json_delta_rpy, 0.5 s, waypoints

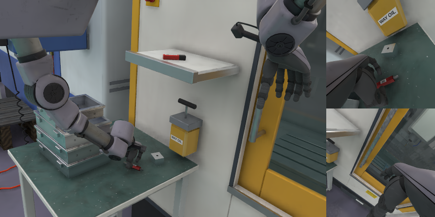R 446 -292 456, 0 0 -100, 100 0 0, 96, tips 15 -12 123, 26 105 124, 5 106 125, -16 106 122, -40 102 103. L 450 206 14, -2 6 -100, -88 -48 -1, 17, tips 15 -24 108, 23 -69 110, 5 -43 74, -11 -40 66, -27 -38 59. Base. Camera -179 -545 661, 67 64 -37, 71 -70 8

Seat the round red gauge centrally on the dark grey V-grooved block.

{"right": {"position": {"x": 0.1, "y": 0.1, "z": 0.0}, "thumb": {"thumb_x": 0.0, "thumb_y": 0.1, "thumb_z": 0.0}}, "left": {"position": {"x": -0.2, "y": -0.3, "z": -12.9}, "rotation": {"roll": -0.3, "pitch": -0.5, "yaw": 0.6}, "thumb": {"thumb_x": -0.1, "thumb_y": -0.9, "thumb_z": 0.0}, "index": {"index_x": 0.3, "index_y": 0.7, "index_z": 0.1}, "middle": {"middle_x": 0.0, "middle_y": 0.0, "middle_z": -0.8}, "ring": {"ring_x": -0.1, "ring_y": 0.0, "ring_z": -0.8}, "little": {"little_x": 0.0, "little_y": 0.0, "little_z": -0.1}}, "base": {"forward": 0.1, "left": 0.1, "turn_left": 0.0}}
